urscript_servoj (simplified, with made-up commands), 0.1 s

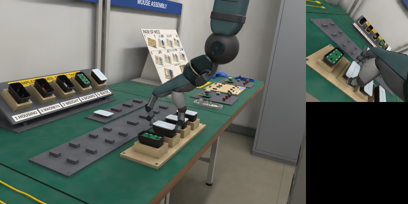R joints 90 47 128 -33 -1, 73 -454 58, -1 -1 -100, 2 -100 1, 54, tips 16 10 124, 23 79 125, 6 79 125. Torso joints 730. Base. Camera 705 -170 310, -86 -44 -28, -48 88 8
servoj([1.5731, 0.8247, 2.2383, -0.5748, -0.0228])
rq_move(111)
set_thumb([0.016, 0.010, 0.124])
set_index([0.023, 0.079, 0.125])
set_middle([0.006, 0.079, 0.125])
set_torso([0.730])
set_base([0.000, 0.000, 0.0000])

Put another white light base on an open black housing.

servoj([1.5733, 0.8271, 2.2375, -0.5755, -0.0232])
rq_move(112)
set_thumb([0.016, 0.009, 0.124])
set_index([0.023, 0.080, 0.125])
set_middle([0.006, 0.080, 0.125])
set_base([0.000, 0.000, 0.0001])
